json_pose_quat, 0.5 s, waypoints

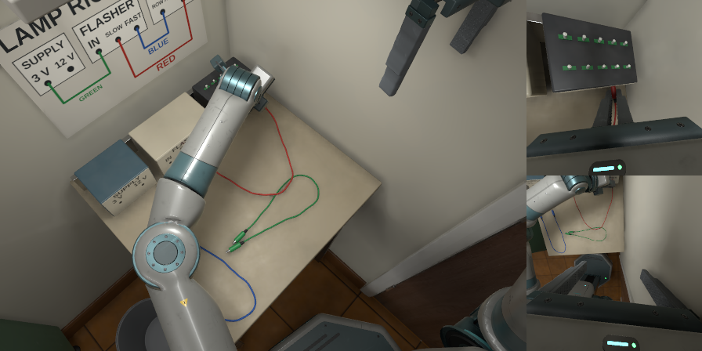R 457 -249 440, 0 0 -100, 0 -100 0, 128. L 790 -185 48, 38 -40 -83, 18 -85 49, 11. Base. Camera 286 141 813, 37 -25 -90, -56 -83 1
{"right": {"position": [0.457, -0.249, 0.440], "rotation": [0.001, 1.000, 0.001, 0.000], "gripper": 0.128}, "left": {"position": [0.790, -0.185, 0.048], "rotation": [0.235, 0.948, 0.136, 0.167], "gripper": 0.011}, "base": [0.000, 0.000, 0.000]}

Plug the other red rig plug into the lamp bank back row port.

{"right": {"position": [0.459, -0.250, 0.439]}, "left": {"position": [0.790, -0.186, 0.048], "rotation": [0.237, 0.946, 0.137, 0.176], "gripper": 0.000}}
